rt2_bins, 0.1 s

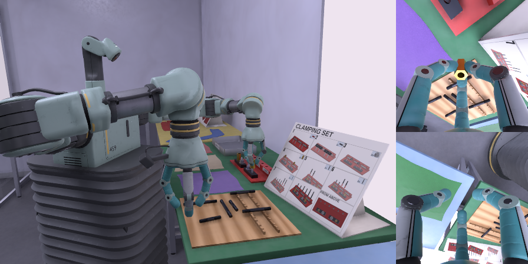R 481 -301 210, 0 0 -100, -43 90 0, 40, tips 0 -29 147, 24 14 147, -24 14 147. L 514 329 113, 1 0 -100, 90 43 0, 13, tips 0 13 146, 13 -8 146, -13 -7 146. Base. Camera 707 -835 486, -34 92 -20, 94 34 -3

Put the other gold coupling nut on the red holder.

0 128 128 128 128 128 128 183 128 128 128 128 128 128 128 128 128 125 144 128 128 129 135 255 128 128 128 128 128 128 128 128 128 128 128 128
